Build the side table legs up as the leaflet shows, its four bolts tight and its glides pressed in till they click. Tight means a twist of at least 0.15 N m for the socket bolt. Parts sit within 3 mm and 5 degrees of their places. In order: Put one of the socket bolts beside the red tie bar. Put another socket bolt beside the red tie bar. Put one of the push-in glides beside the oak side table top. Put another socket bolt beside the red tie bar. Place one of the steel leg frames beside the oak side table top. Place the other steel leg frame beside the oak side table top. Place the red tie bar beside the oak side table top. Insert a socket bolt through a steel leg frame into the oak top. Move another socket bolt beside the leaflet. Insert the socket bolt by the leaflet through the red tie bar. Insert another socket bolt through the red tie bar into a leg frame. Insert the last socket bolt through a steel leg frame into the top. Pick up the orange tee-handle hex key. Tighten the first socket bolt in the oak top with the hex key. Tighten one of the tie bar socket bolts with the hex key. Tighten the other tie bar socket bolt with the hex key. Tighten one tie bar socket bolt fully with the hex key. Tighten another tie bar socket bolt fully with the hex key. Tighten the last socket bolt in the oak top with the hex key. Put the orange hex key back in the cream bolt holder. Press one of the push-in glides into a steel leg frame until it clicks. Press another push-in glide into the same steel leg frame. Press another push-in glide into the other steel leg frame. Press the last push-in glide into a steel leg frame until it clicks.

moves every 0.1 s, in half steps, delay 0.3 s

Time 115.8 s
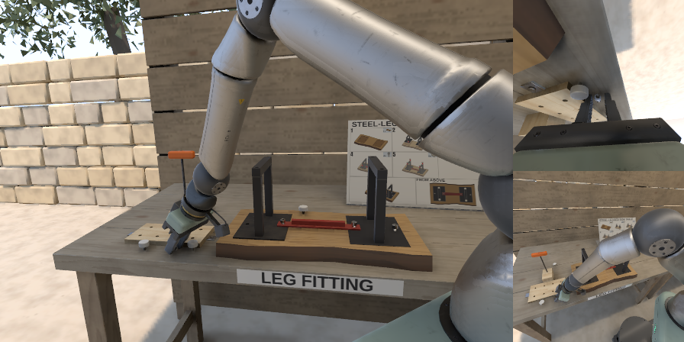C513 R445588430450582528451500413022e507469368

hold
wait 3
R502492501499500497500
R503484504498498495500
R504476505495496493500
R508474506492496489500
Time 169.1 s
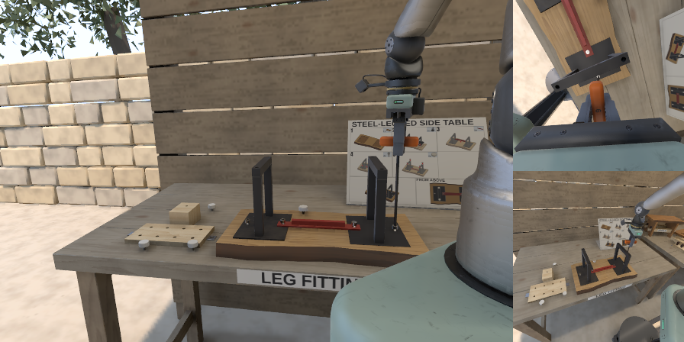C513 R579536429500600500565500576019e587421359

R500500500501600498500
R501500498501600498500
R501500498501602498500
R502500501500602500500e490500502
R500500500500602500500
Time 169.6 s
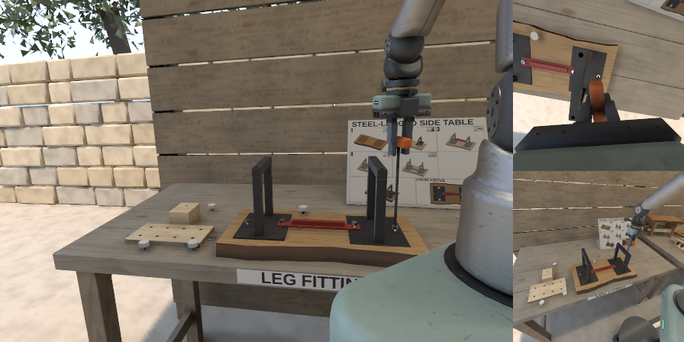C513 R579536429501600500599499489019e581419359

R500500500500602500500
R498500499501602498500
R500500500501602498500
R500500500500602500500
R500500500500600500500
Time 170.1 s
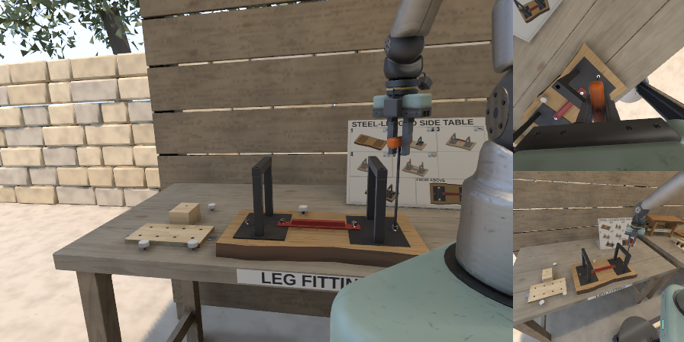C513 R579536429501600500545500411019e576419360

R500500500503600499500
R500502500503602499500
R500502500500602500500
R499500502500602500500e492500502
R500500500501602498500
